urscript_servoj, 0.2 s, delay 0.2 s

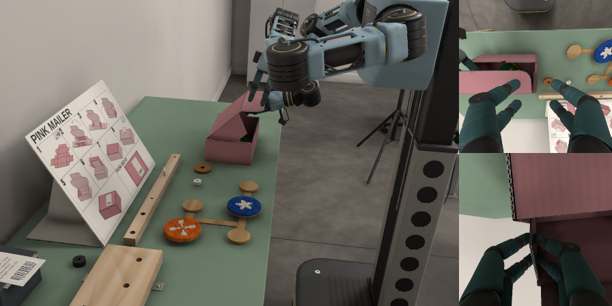R joints 57 49 -118 121 -35 -86 32, 452 -178 881, 96 -5 -29, 7 99 8, 0, tips 19 -11 129, 19 2 128, -19 7 130, -19 -6 130. L joints 76 27 -82 120 65 -98 -3, 400 31 990, 26 0 -97, 4 100 0, 45, tips 19 31 131, 19 -31 131, -19 -31 131, -19 31 131. Torso joints 736. Base. Camera 326 1334 1432, 11 -89 -44, -99 -13 3
servoj([0.9899, 0.8578, -2.0553, 2.1164, -0.6156, -1.5049, 0.5671]) # right
rq_move(255) # right
set_thumb([0.019, -0.011, 0.129]) # right
set_index([0.019, 0.002, 0.128]) # right
set_middle([-0.019, 0.007, 0.130]) # right
set_ring([-0.019, -0.006, 0.130]) # right
servoj([1.3283, 0.4707, -1.4225, 2.0965, 1.1348, -1.7067, -0.0455]) # left
rq_move(151) # left
set_thumb([0.019, 0.031, 0.131]) # left
set_index([0.019, -0.031, 0.131]) # left
set_middle([-0.019, -0.031, 0.131]) # left
set_ring([-0.019, 0.031, 0.131]) # left
set_torso([0.736])
set_base([0.000, 0.000, 0.0000])

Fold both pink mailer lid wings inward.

servoj([0.9909, 0.8556, -2.0544, 2.1112, -0.6047, -1.5035, 0.5589]) # right
set_thumb([0.019, 0.007, 0.120]) # right
set_index([0.019, -0.022, 0.111]) # right
set_middle([-0.019, -0.022, 0.110]) # right
set_ring([-0.019, 0.024, 0.109]) # right
servoj([1.2898, 0.1770, -1.4811, 1.8446, 1.1008, -1.6851, 0.0130]) # left
rq_move(149) # left
set_base([0.000, 0.000, -0.0002])
